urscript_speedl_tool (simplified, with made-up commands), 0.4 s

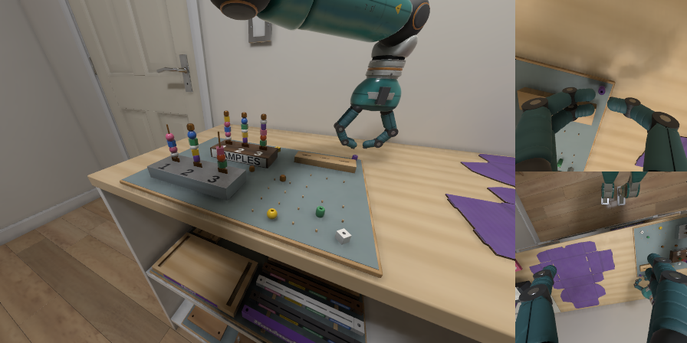R 292 -194 35, 0 100 0, -83 0 56, 126, tips 0 -75 146, 12 74 147, -12 74 147. L 242 149 391, -4 100 -1, 97 4 -23, 15, tips 0 17 129, 12 -15 131, -12 -16 131. Base. Head 34 29. Camera 193, 0 48 88, 100 0 0

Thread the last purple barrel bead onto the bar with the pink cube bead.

right: speedl(in_tool([0.000, 0.000, 0.000, 0.00, 0.00, 0.00]), a=5)
right: rq_move(0)
right: set_thumb([0.000, 0.000, 0.000])
right: set_index([0.000, 0.000, 0.000])
right: set_middle([0.000, 0.000, 0.000])
left: speedl(in_tool([0.001, 0.007, 0.038, 0.00, 0.00, 0.00]), a=5)
left: rq_move(225)
left: set_thumb([0.000, 0.000, 0.000])
left: set_index([0.000, 0.000, 0.000])
left: set_middle([0.000, 0.000, 0.000])
set_base([0.000, 0.000, 0.000])
set_head([0.00, 0.00])
